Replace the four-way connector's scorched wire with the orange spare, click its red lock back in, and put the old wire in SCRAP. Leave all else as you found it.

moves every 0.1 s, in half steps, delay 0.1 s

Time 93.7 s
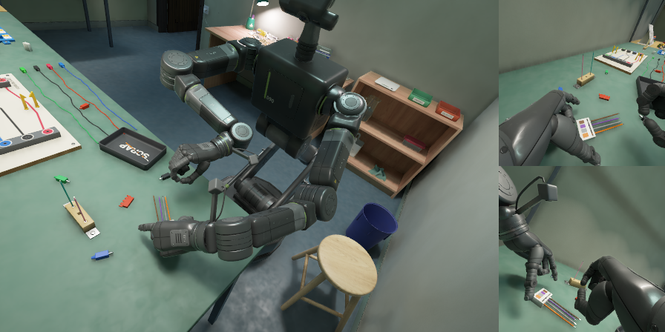C541 R482621364454573450437433461000t517537606i518557608m506544575r490541566l478539559e463586449 L481634341476574563593500536069t515511623i515396624m507457574r490460565l479461559e577616363

L500498503t500487501
Li500509500
Li500504500
Lt500499498
R500498503 Lt500503499
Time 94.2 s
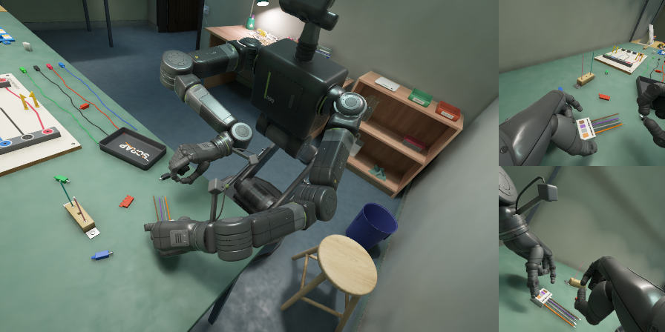C541 R482621364454573450437433461000t517537606i518557608m506544575r490541566l478539559e463586449 L481634341476574562593500536044t515496625i515415626m507457574r490460566l479461560e577616363

Lt501492500i501512499m500500499r500500499l500500499
Lt500499500i500501500m500499500r499500500l501500500
Lt500497500l500500501
L500498503t499499499l500500501
L500500503
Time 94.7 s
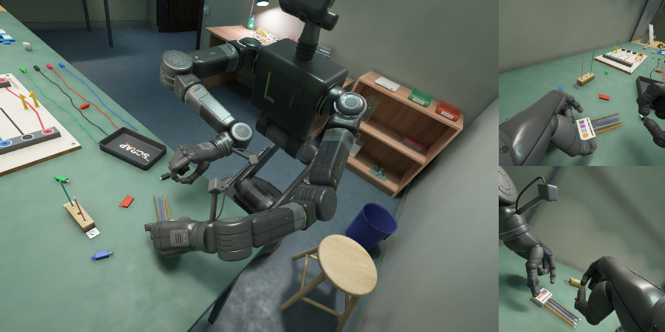C541 R482621364454573450437433461000t517537606i518557608m506544575r490541566l478539559e462586449 L481634341476574563593500536040t515492625i515417626m507456574r490460566l479461560e577616363

L500502503t500499500i500499500
L501502502
L501502502
L501502502
L500502503
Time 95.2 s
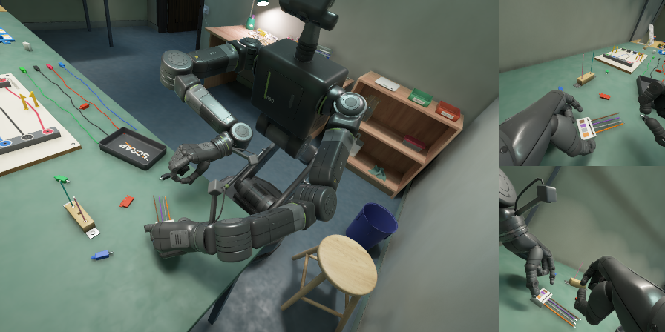C541 R482621364454573450437433461000t517537606i518557608m506544575r490541566l478539559e462586449 L481635341476574563593500535040t515491624i515416626m507456574r490460566l479461560e577616363

L500502503
L500502503
L501504504
L501502504
L500502503
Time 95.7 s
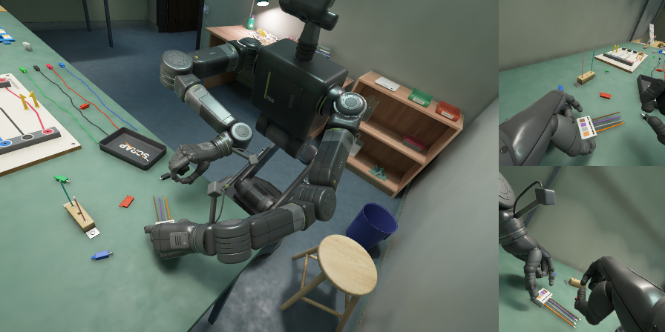C541 R482621364454573450437433461000t517537606i518557608m506544575r490541566l478539559e462586449 L481636341476574563593500536040t515491625i515416626m507456574r490460566l479461560e577617364

L501500502
hold
hold
L500498503
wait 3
L500502503
L500506503498502501500
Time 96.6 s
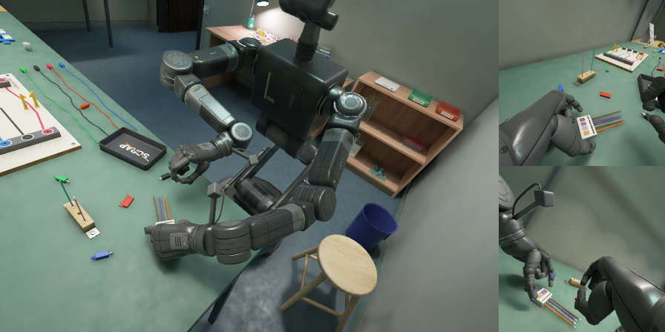C541 R482621364454573450437433461000t517537606i518557608m506544575r490541566l478539559e462586449 L481637341476574563593500536040t515491625i515416626m507456574r490460566l479461560e577617364

L500514503500502503500
L498516504498500504500
L498516504500500503500
L498510504
hold
